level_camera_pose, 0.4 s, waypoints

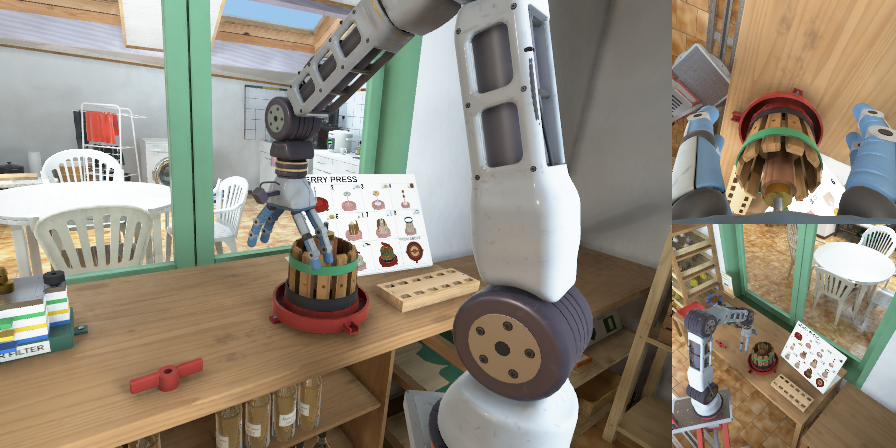R -75 266 710, 1 100 0, -82 0 57, 126, tips 19 -80 144, 18 83 142, -18 83 142, -18 -82 142. Camera 437, 2 28 96, 100 -7 0
R481567427501600500418500557126t500500500i500500500m500500500r500500500

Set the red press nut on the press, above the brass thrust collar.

R463578406500600500426500567120t500510503i500483505m500483505r500518505
